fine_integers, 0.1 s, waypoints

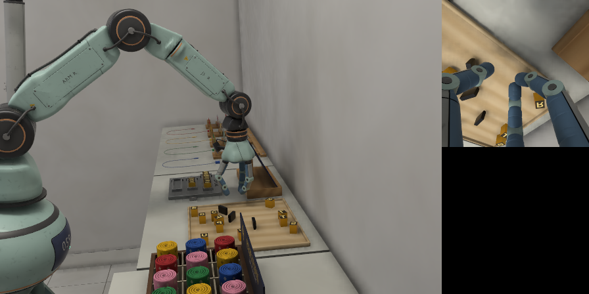R 537 137 859, 0 0 -100, 99 14 0, 21, tips 0 -40 147, 8 4 147, -7 4 147. Base. Camera 403 -1138 1326, 6 96 -25, 99 -8 -6
53723,13715,85905,20525,23752,24,2150,0,-3966,14721,754,372,14708,-736,355,14660,0,0,0

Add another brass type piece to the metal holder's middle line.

55768,10906,85919,20181,23974,48,1984,0,-3805,14811,701,317,14629,-679,370,14634,28,-49,3
